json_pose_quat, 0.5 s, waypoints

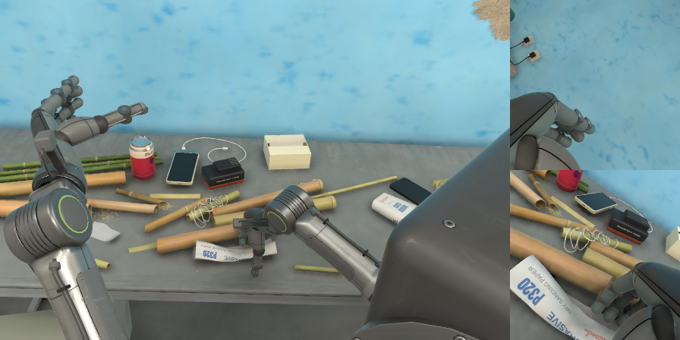R 629 -274 826, 4 12 -99, 84 -54 -3, 85, tips 18 5 148, 25 107 149, 4 107 149, -15 108 145, -33 108 129. L 703 3 1291, 24 -96 15, -97 -24 0, 114, tips 18 13 147, 25 -124 148, 5 -124 149, -15 -125 145, -33 -123 122. Camera 75 338 1641, 55 -61 -57, -71 -70 5
{"right": {"position": [0.629, -0.274, 0.826], "rotation": [0.043, -0.876, -0.477, -0.046], "gripper": 0.085, "thumb": [0.018, 0.005, 0.148], "index": [0.025, 0.107, 0.149], "middle": [0.004, 0.107, 0.149], "ring": [-0.015, 0.108, 0.145], "little": [-0.033, 0.108, 0.129]}, "left": {"position": [0.703, 0.003, 1.291], "rotation": [0.466, 0.514, -0.402, 0.597], "gripper": 0.114, "thumb": [0.018, 0.013, 0.147], "index": [0.025, -0.124, 0.148], "middle": [0.005, -0.124, 0.149], "ring": [-0.015, -0.125, 0.145], "little": [-0.033, -0.123, 0.122]}}

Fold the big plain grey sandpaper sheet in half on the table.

{"right": {"position": [0.613, -0.265, 0.811], "rotation": [0.048, -0.876, -0.478, -0.044], "thumb": [0.018, 0.004, 0.148], "middle": [0.005, 0.107, 0.149], "little": [-0.033, 0.109, 0.129]}, "left": {"rotation": [0.466, 0.514, -0.402, 0.598]}}
